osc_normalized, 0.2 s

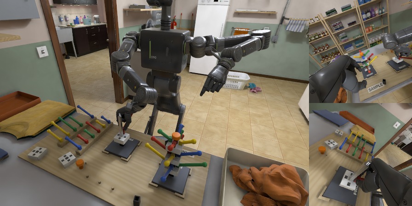R 524 5 125, 15 -3 -99, -10 -99 2, 0, tips 15 36 124, 16 58 125, 6 44 69, -10 40 61, -21 39 55. L 355 330 312, 25 -35 -91, -97 0 -26, 18, tips 15 -24 124, 15 -69 125, 7 -43 74, -10 -40 66, -21 -39 59. Base. Camera 1061 395 644, -80 -34 -50, -40 92 2

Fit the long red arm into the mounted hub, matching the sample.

[0.002, 0.002, -0.031, 0.000, 0.000, 0.000, 1.00, 0.000, 0.000, 0.000, 0.000, 0.000, 0.000, 0.000, 0.000, 0.000, 0.000, 0.000, 0.000, 0.000, 0.000, 0.000, 0.000, 0.000, 0.000, 0.000, 0.000, 0.000, 0.63, 0.000, 0.000, 0.000, 0.000, 0.000, 0.000, 0.000, 0.000, 0.000, 0.000, 0.000, 0.000, 0.000, 0.000, 0.000, 0.000, 0.000, 0.000]
